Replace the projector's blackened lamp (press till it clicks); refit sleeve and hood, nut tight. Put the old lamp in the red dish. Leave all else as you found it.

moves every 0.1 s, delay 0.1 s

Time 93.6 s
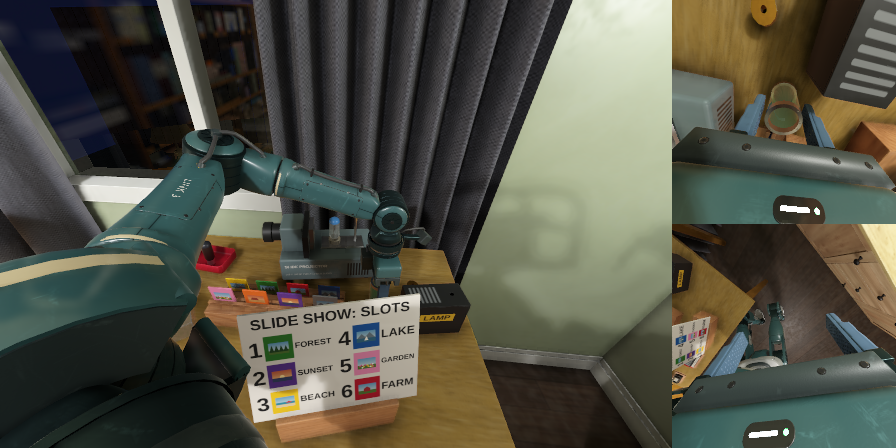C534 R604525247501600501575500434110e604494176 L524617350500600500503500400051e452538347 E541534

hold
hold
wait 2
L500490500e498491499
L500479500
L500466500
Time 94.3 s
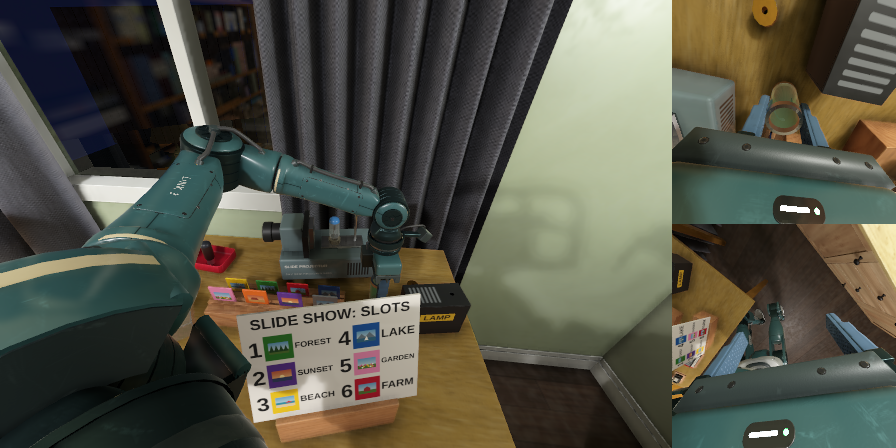C534 R604525247500600500575500434110e604494176 L524614350500600500503500400041e452536347 E541534

L500457499
L500451499
L499451500
L498454503e495482496
L495458507e495484496
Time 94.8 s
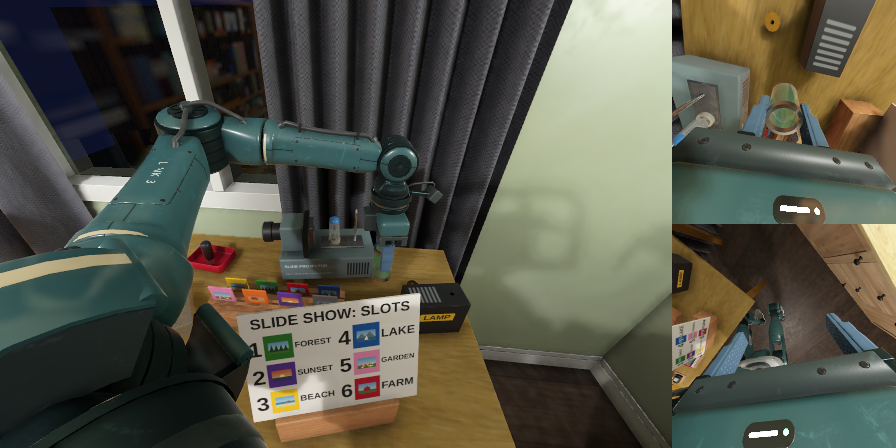C534 R604525247501600501576500434110e604494176 L524590350500600500503500400041e449528345 E541534

L489464514e491489496
L484472522e487494496
L479482529e485498496
L476490533
L472495537500499500500
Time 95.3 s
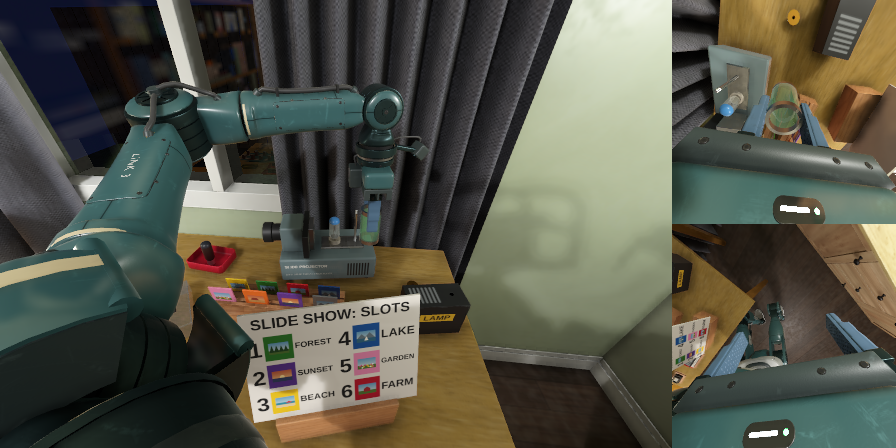C534 R604526247500600501575500434110e604494176 L516575361500600500503500400041e443523343 E541534

L471497540
L471498540
L473497536e493500498
L480498527
L487498518
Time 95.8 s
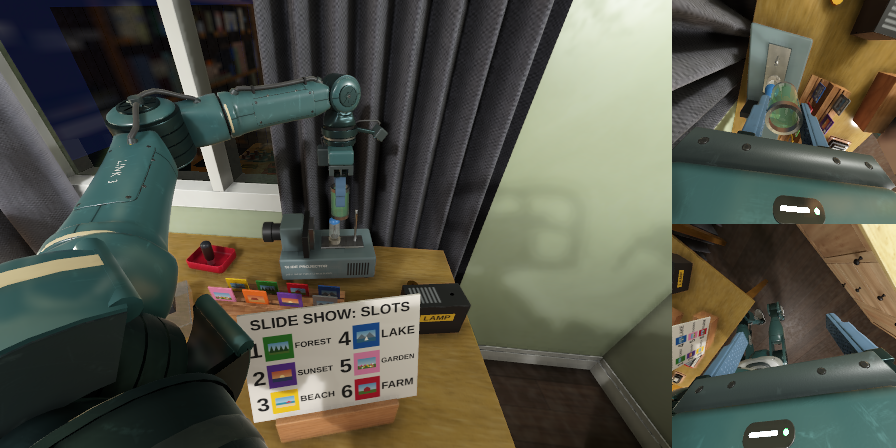C534 R604525247501600501576500434110e604494176 L501574381500600500504500400041e437526342 E541534

L493499509
hold
hold
L501500500
L501501500
L501508500
